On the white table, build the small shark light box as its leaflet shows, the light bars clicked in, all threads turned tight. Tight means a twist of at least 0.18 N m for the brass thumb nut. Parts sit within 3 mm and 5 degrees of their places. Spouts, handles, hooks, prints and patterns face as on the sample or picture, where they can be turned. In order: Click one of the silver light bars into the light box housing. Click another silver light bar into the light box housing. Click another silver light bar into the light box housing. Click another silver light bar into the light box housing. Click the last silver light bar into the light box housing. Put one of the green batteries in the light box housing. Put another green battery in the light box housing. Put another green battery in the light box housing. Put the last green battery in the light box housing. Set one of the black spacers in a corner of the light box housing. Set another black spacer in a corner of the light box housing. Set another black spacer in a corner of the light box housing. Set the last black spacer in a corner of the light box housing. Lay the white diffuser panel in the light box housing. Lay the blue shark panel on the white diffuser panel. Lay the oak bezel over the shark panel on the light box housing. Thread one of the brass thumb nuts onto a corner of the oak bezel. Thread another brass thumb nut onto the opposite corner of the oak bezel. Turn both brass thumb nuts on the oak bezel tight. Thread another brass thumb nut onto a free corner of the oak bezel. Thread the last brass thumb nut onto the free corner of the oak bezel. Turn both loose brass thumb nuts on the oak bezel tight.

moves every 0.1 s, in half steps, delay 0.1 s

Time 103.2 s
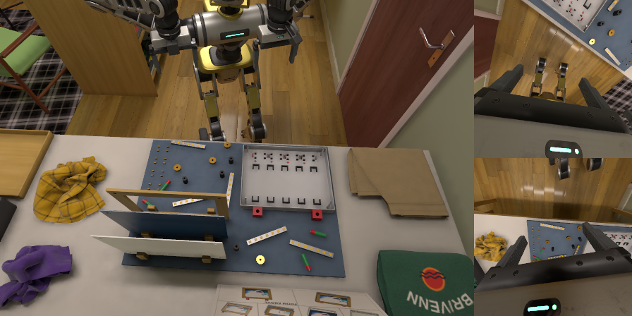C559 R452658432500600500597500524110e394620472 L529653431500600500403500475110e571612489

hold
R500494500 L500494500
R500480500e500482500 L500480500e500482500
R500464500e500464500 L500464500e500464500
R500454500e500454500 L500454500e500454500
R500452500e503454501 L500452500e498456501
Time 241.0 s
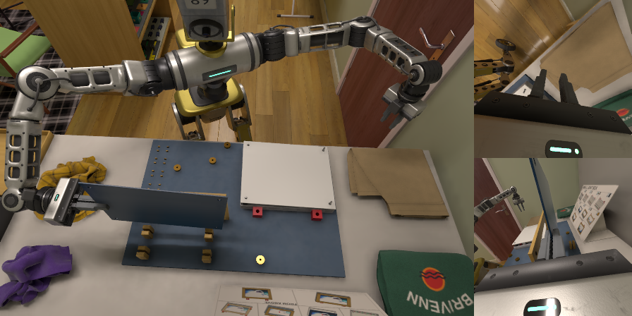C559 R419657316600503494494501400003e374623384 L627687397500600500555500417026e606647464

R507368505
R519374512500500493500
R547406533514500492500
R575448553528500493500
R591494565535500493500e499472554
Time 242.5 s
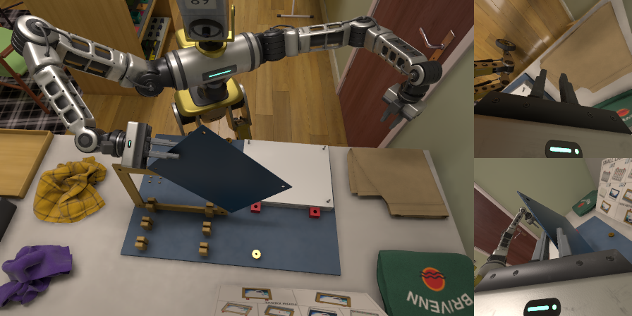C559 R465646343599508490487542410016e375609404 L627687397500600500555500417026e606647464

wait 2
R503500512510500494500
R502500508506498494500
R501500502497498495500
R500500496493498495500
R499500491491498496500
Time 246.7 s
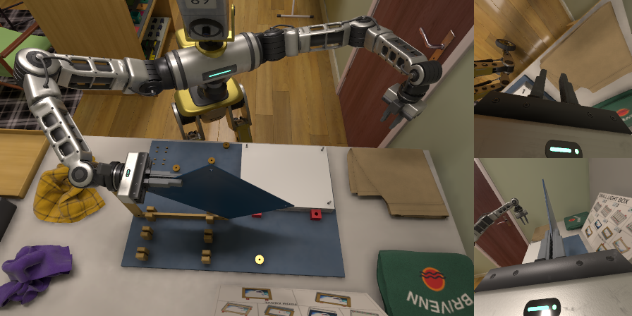C559 R468644323600503495495506400003e378618384 L627687397500600500555500417026e606647464

R499496498
R498496489497500495500
R497494479494500494500
R498494473494500494500
R498494473495500496500
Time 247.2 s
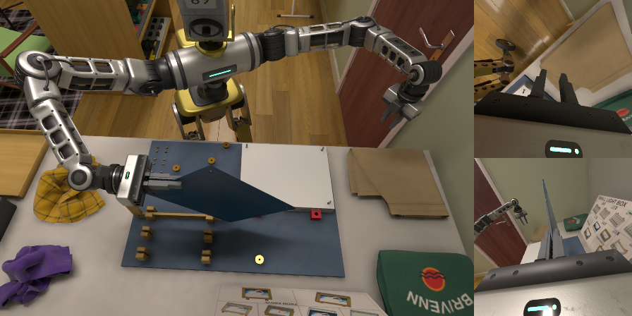C559 R468644321600503495495504400003e379618382 L627687397500600500555500417026e606647464

R498496476495500496500
R495498480495502496500
R489504485497502495500
R486508492497500495500
R486512499
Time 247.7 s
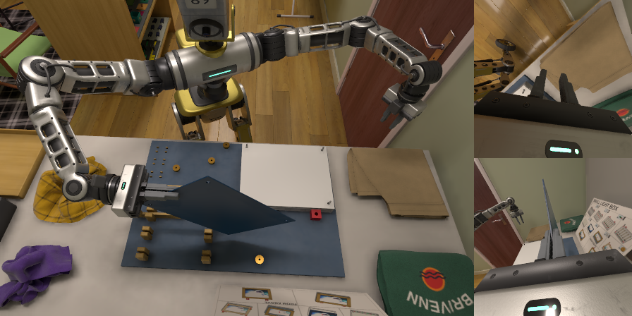C559 R467645315600503494494500400003e381619379 L627687397500600500555500417026e606647464

R487512501
hold
R498500501
R501496502
hold
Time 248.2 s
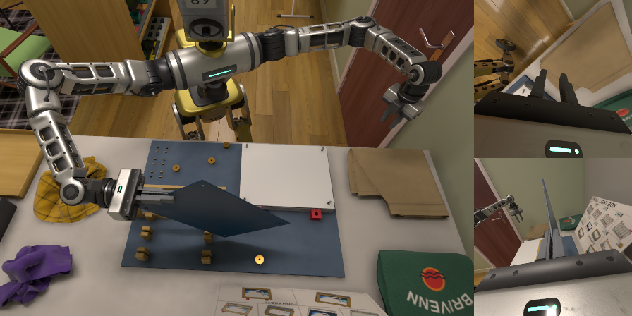C559 R464648314600503495495499400003e380620378 L627687397500600500555500417026e606647464

hold
hold
hold
R499492503
hold
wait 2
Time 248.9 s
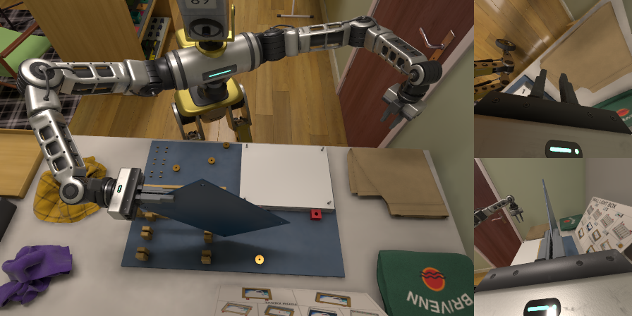C559 R464647315600503495495499400003e380620379 L627687397500600500555500417026e606647464

R500500493503500494500
R499504487506500494500
R498506485506500494500
R498506489504500495500
R499506494
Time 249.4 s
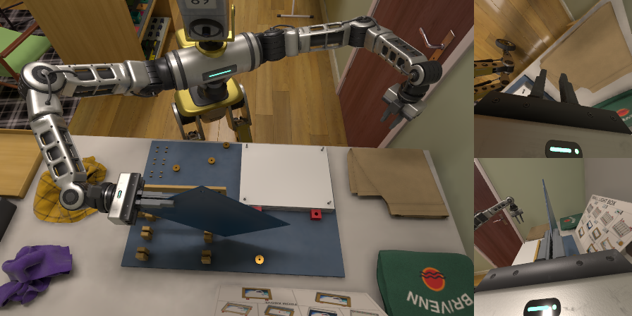C559 R464649312600502495495504400003e382621376 L627687397500600500555500417026e606647464

R499510498
R497510502501500495500
R492510502
R486508504
R477510504
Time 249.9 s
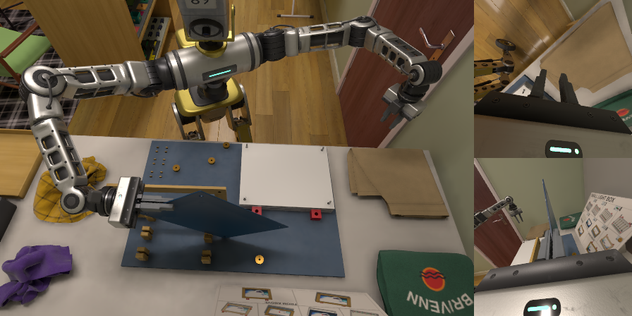C559 R463652311600502495495504400003e382622375 L627687397500600500555500417026e606647464

R470514504e483512510
R463520503e482510513
R455526503e484508512
R451532503e485506514
R451536503e487504514
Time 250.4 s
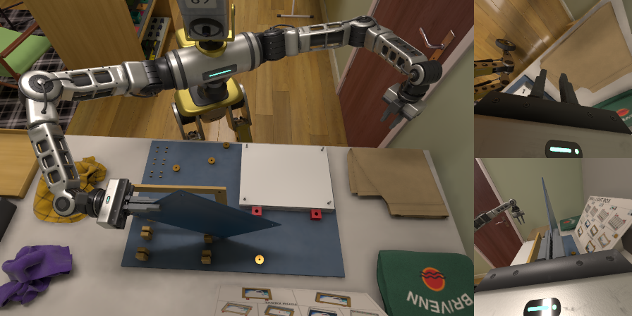C559 R454656312600496495495503400003e377628377 L627687397500600500555500417026e606647464

R455538503e490506510
R458540504e492506509
R458544504e492506507
R461546504e492506507
R463550503e497506502
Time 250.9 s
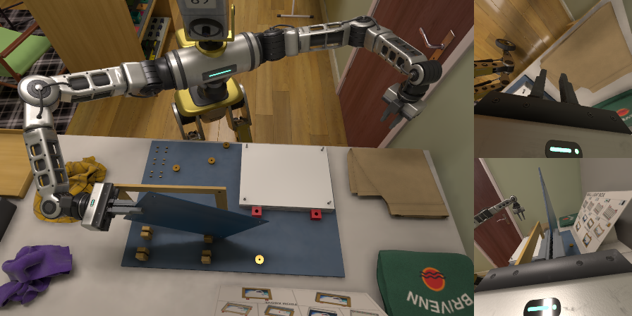C559 R441664313600495494494503400003e372633379 L627687397500600500555500417026e606647464

R467552503e497510502
R470554504e499510498
R471554503e507502492
R471552503e512496488
R474548503e511500487
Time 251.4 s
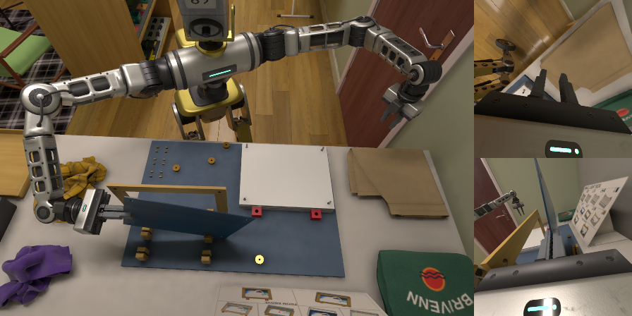C559 R430676314600496494494503400003e371639378 L627687397500600500555500417026e606647464

R480544502e507504492
R491528501e505498497
Re504490500
R505506501
hold
R503508501
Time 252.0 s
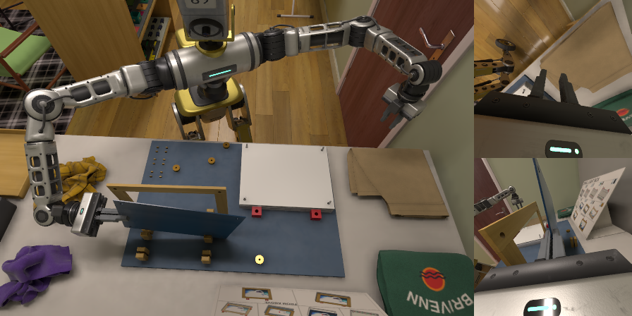C559 R427681315600497494494504400003e371641377 L627687397500600500555500417026e606647464

R498514501
R492522502
R488528503
R486530504
R486532504
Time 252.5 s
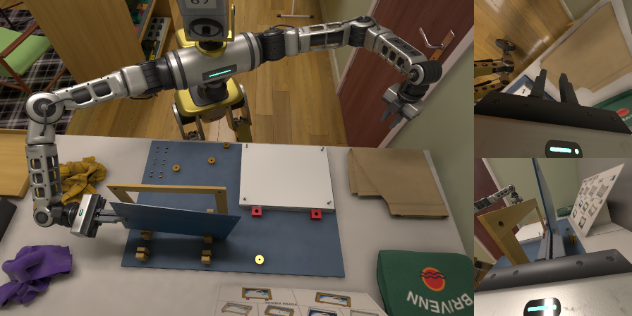C559 R424684315600497494494503400003e371643377 L627687397500600500555500417026e606647464

R481538504
R481542504
R481544504
R483538503
R488532503508500509500
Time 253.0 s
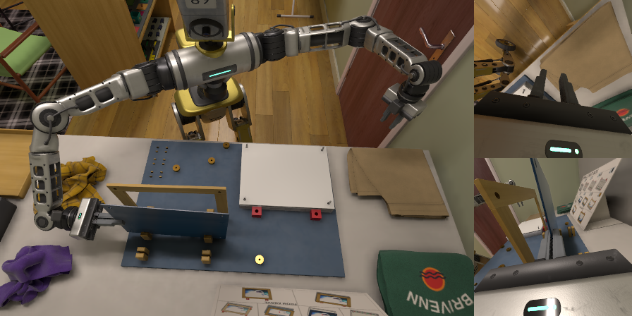C559 R419694316600497494494502400003e372648374 L627687397500600500555500417026e606647464

R490526503
R490526503
R494518501
R498510501
R501506502508498507500
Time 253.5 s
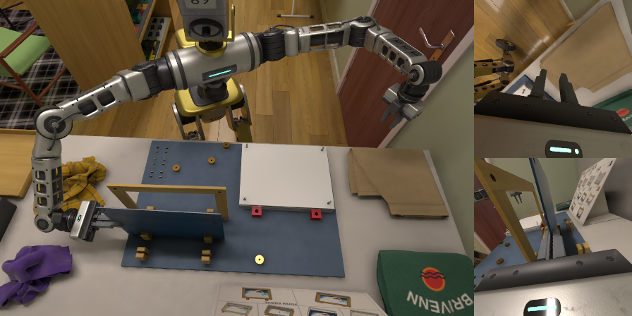C559 R416698316600497494494502400003e373651372 L627687397500600500555500417026e606647464

hold
hold
R502508503507498512527
hold
R502500499
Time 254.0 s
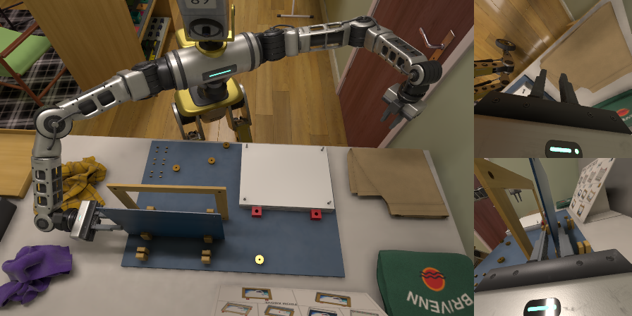C559 R416699317600501495495504400030e373650372 L627687397500600500555500417026e606647464

hold
hold
hold
hold
hold
R501502497
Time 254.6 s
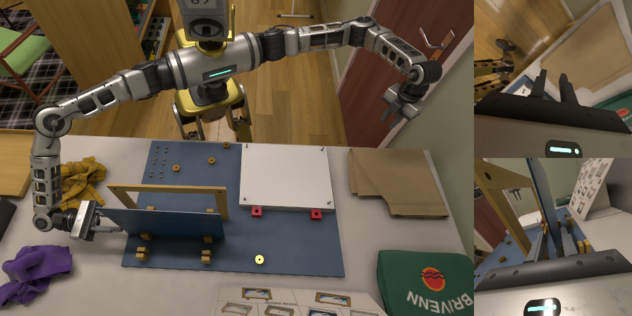C559 R416699316600503495495505400030e373650372 L627687397500600500555500417026e606647464

R501504497
hold
hold
hold
R489484502
R478464501
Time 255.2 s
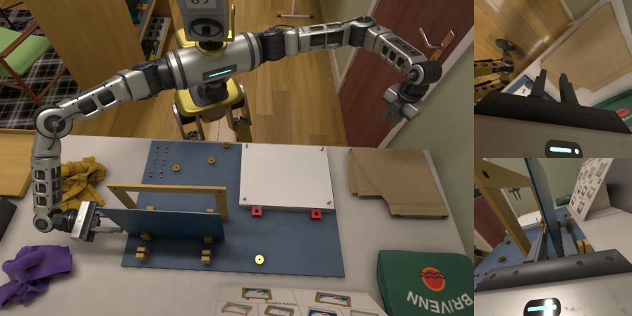C559 R417700316600503495495505400030e374650371 L627687397500600500555500417026e606647464

R468446500
R465440500e477486532
R470448501
R478464501
R488482500
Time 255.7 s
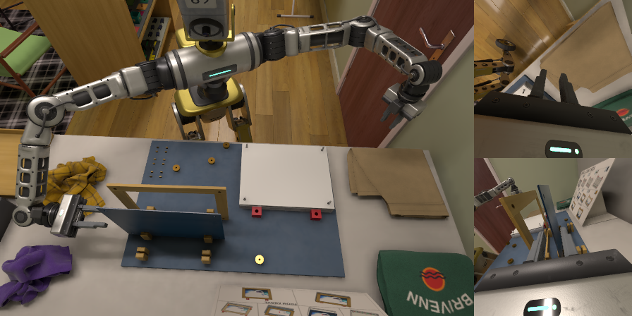C559 R408686316600503495495505400030e369646378 L627687397500600500555500417026e606647464

hold
hold
R500498500
R500492500 L500492500
R500480500e498480501 L500480500e500482500
R501468502e500464500 L500466500e500464500
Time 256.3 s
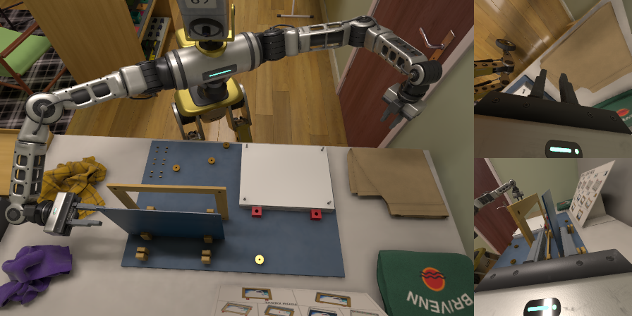C559 R407684316600503495495505400030e368646379 L627687397500600500555500417026e606647464

R501456502e500454500 L500456500e500454500
R500448500e499452503 L500448500e499454498
R500450500e499454503 L500450500e499456498
R500458500e499460503 L500458500e500460500
R500460500e500460500 L500460500e500460500
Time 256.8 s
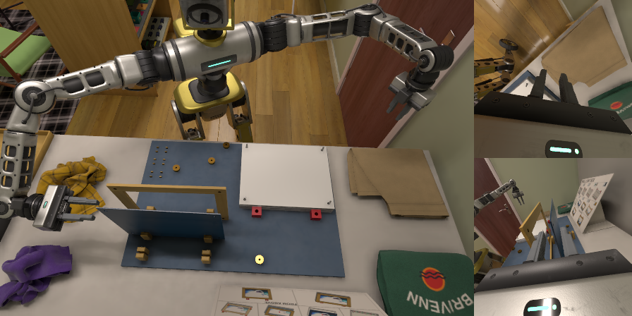C559 R407671316600503495495505400030e368632379 L627674397500600500555500417026e606634464

R500460500e500460500 L500460500e500460500
R500460500e500460500 L500460500e500462500
R500462500e500460500 L500462500e500460500
R500462500e500460500 L500460500e500458500
R500460500e500460500 L500460500e500458500
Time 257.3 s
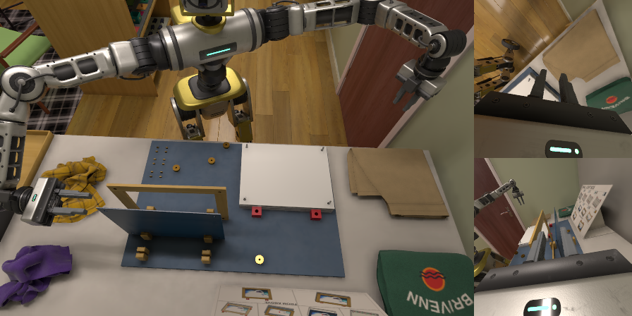C559 R408661316600503495495505400030e368623379 L627664397500600500555500417026e606625464

R500458500e500458500 L500458500e500460500
R500462500e500460500 L500462500e500460500
R500472500e502466496 L500474500e499462503
R500486500e502480496 L500488500e501478502
R500496500
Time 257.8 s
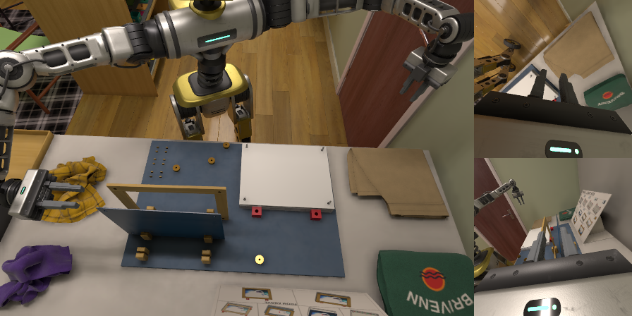C559 R407651316600503495495505400030e369612379 L627654397500600500555500417026e606614464

hold
hold
hold
L500498500
R501500497499502498500
R500500493496504498500
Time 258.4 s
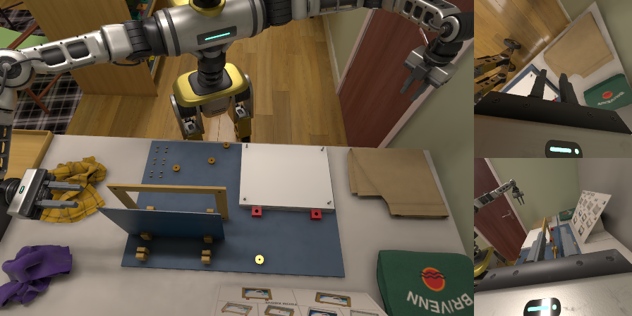C559 R407651316600503495495505400030e368612379 L627653397500600500555500417026e606614464

R501502486492510498500
R502504476486516496500
R504506467482522497500
R501508458477528497500
R497510451475536496500
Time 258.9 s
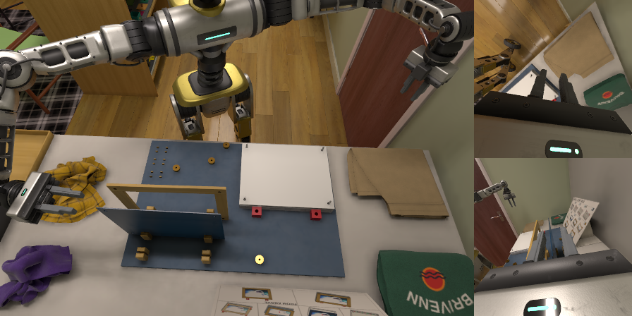C559 R408652310598499481481494402030e367615381 L627653397500600500555500417026e606614464

R493510444475542496500
R488510440474546499500
R480514438477550504500e483534526
R471518438479552508500e480538530
R463522441483554510500e485540530
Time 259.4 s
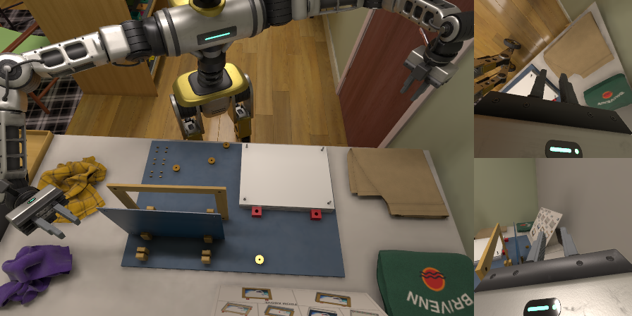C559 R405655295583490444444472422030e362623387 L627653397500600500555500417026e606614464

R458528444489556513500e486542531
R454534453498554517500e485542534
R452542465505550520500e488544539
R452552477510546522500e492546537
R459554489518540522500e494546534
